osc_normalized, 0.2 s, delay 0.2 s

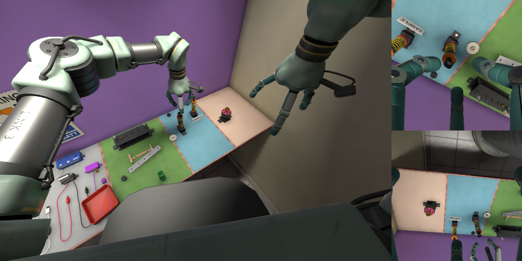R 356 -279 375, 0 0 -100, 0 100 0, 142, tips 0 -82 147, 71 41 147, -71 41 147. L 575 -17 215, 0 0 -100, -100 3 0, 45, tips 0 30 147, 27 -16 147, -26 -15 146. Base. Camera 99 -13 667, 59 -9 -80, -14 -99 0

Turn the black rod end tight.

[0.000, 0.000, 0.000, 0.000, 0.000, 0.000, -1.00, 0.000, 0.000, 0.000, 0.000, 0.000, 0.000, 0.000, 0.000, 0.000, 0.000, 0.000, 0.000, 0.000, 0.000, 0.000, 0.37, 0.000, 0.000, 0.000, 0.000, 0.000, 0.000, 0.000, 0.000, 0.000, 0.000, 0.000, 0.000]
